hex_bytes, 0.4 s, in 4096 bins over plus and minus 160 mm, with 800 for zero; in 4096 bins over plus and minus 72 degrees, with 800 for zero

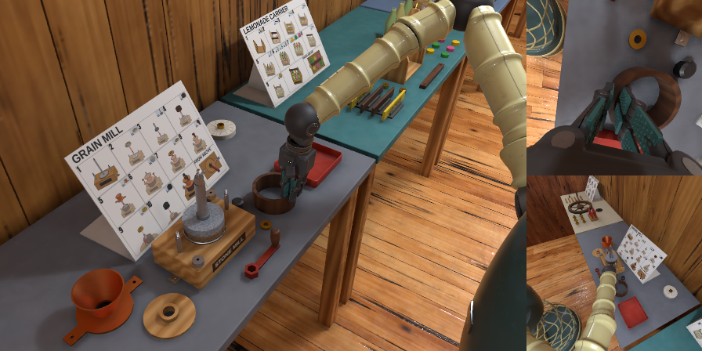R 79 842 964, -7 100 5, -82 -8 56, 13. Base. Camera 903, 0 63 77, 100 0 0

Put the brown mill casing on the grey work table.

7FD7FA806800800800C16800800800
